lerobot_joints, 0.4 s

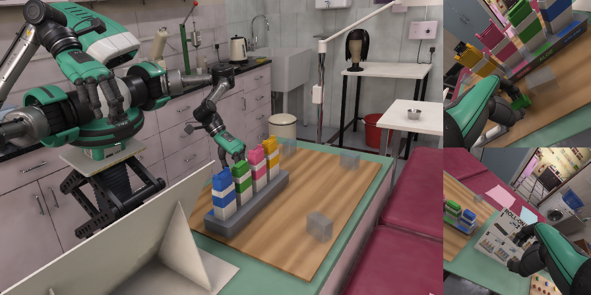R joints 113 57 -51 99 77 -107 35, 522 -281 358, 1 0 -100, 100 -1 1, 38, tips 15 20 125, 24 73 125, 6 73 126, -10 41 66, -21 39 59. L joints 106 49 -99 119 51 -72 77, 538 111 37, 1 0 -100, -100 1 -1, 21, tips 15 -30 124, 23 -66 125, 7 -66 125, -10 -41 58, -21 -40 53. Torso joints 160. Base. Camera 1114 -637 546, -58 71 -40, 79 60 -9
{"right_j1.pos": 112.8, "right_j2.pos": 56.9, "right_j3.pos": -50.8, "right_j4.pos": 99.2, "right_j5.pos": 76.5, "right_j6.pos": -106.8, "right_j7.pos": 35.4, "right_grip.pos": 40, "right_thumb_x.pos": 15.1, "right_thumb_y.pos": 20.3, "right_thumb_z.pos": 124.7, "right_index_x.pos": 23.5, "right_index_y.pos": 73.3, "right_index_z.pos": 124.9, "right_middle_x.pos": 6.0, "right_middle_y.pos": 73.3, "right_middle_z.pos": 125.7, "right_ring_x.pos": -9.9, "right_ring_y.pos": 40.6, "right_ring_z.pos": 66.2, "right_little_x.pos": -21.0, "right_little_y.pos": 39.3, "right_little_z.pos": 59.3, "left_j1.pos": 105.6, "left_j2.pos": 49.0, "left_j3.pos": -98.6, "left_j4.pos": 118.7, "left_j5.pos": 50.8, "left_j6.pos": -71.7, "left_j7.pos": 77.3, "left_grip.pos": 22, "left_thumb_x.pos": 15.3, "left_thumb_y.pos": -30.2, "left_thumb_z.pos": 123.7, "left_index_x.pos": 23.2, "left_index_y.pos": -66.0, "left_index_z.pos": 124.9, "left_middle_x.pos": 6.8, "left_middle_y.pos": -65.8, "left_middle_z.pos": 124.5, "left_ring_x.pos": -9.8, "left_ring_y.pos": -40.7, "left_ring_z.pos": 58.2, "left_little_x.pos": -21.4, "left_little_y.pos": -40.1, "left_little_z.pos": 53.2, "t1.pos": 160.2, "forward.pos": 0.0, "left.pos": 0.0, "turn_left.pos": 0.0}

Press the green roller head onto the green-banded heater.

{"right_j1.pos": 112.8, "right_j2.pos": 56.9, "right_j3.pos": -50.8, "right_j4.pos": 99.1, "right_j5.pos": 76.6, "right_j6.pos": -106.8, "right_j7.pos": 35.3, "right_grip.pos": 39, "right_thumb_x.pos": 15.1, "right_thumb_y.pos": 20.5, "right_thumb_z.pos": 124.7, "right_index_x.pos": 23.5, "right_index_y.pos": 73.3, "right_index_z.pos": 124.9, "right_middle_x.pos": 6.0, "right_middle_y.pos": 73.2, "right_middle_z.pos": 125.7, "right_ring_x.pos": -9.9, "right_ring_y.pos": 40.8, "right_ring_z.pos": 65.9, "right_little_x.pos": -20.9, "right_little_y.pos": 38.5, "right_little_z.pos": 59.8, "left_j1.pos": 113.1, "left_j2.pos": 45.5, "left_j3.pos": -92.3, "left_j4.pos": 117.6, "left_j5.pos": 62.0, "left_j6.pos": -79.4, "left_j7.pos": 74.5, "left_grip.pos": 6, "left_thumb_x.pos": 17.1, "left_thumb_y.pos": -49.6, "left_thumb_z.pos": 116.8, "left_index_x.pos": 22.6, "left_index_y.pos": -55.7, "left_index_z.pos": 122.0, "left_middle_x.pos": 5.8, "left_middle_y.pos": -56.4, "left_middle_z.pos": 120.8, "left_ring_x.pos": -9.8, "left_ring_y.pos": -41.8, "left_ring_z.pos": 56.5, "left_little_x.pos": -21.4, "left_little_y.pos": -41.2, "left_little_z.pos": 51.6, "t1.pos": 160.0, "forward.pos": -0.1, "left.pos": -0.1, "turn_left.pos": 0.0}
